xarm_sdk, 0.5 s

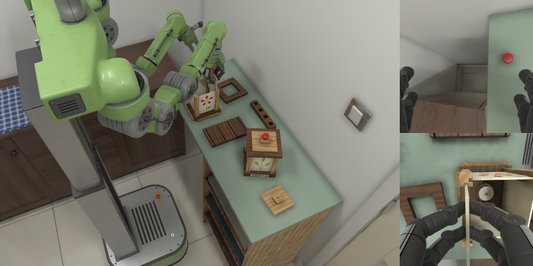R 514 188 176, -2 -1 -100, -100 -2 2, 0, tips 18 -5 145, 18 7 146, -18 6 145, -18 -5 145. L 546 467 163, 48 31 -82, 5 -94 -32, 126, tips 18 74 147, 18 -74 147, -18 -74 147, -18 74 147. Base. Camera 45 -779 1188, 23 56 -80, 92 -39 -1
right.set_servo_cartesian([513.7, 188.5, 175.6, 179.0, -0.4, -88.8])
right.set_gripper_position(0)
right.move_thumb(18.4, -5.0, 145.2)
right.move_index(18.4, 6.5, 145.7)
right.move_middle(-18.4, 6.4, 145.3)
right.move_ring(-18.4, -5.3, 145.2)
left.set_servo_cartesian([546.2, 467.0, 162.6, -158.5, -28.0, -7.5])
left.set_gripper_position(850)
left.move_thumb(18.4, 74.0, 146.6)
left.move_index(18.4, -74.1, 146.5)
left.move_middle(-18.4, -74.1, 146.5)
left.move_ring(-18.4, 74.1, 146.5)
base.move(0.0, 0.0, 0.0)

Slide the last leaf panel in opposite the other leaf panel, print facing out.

right.set_servo_cartesian([513.0, 188.0, 114.8, 179.2, -0.2, -88.8])
right.move_thumb(18.4, 30.1, 117.9)
right.move_index(18.4, -41.4, 100.7)
right.move_middle(-18.4, -40.5, 101.4)
right.move_ring(-18.4, 40.7, 103.4)
left.set_servo_cartesian([545.9, 467.1, 162.4, -158.6, -27.9, -7.4])
base.move(0.1, 0.1, 0.0)
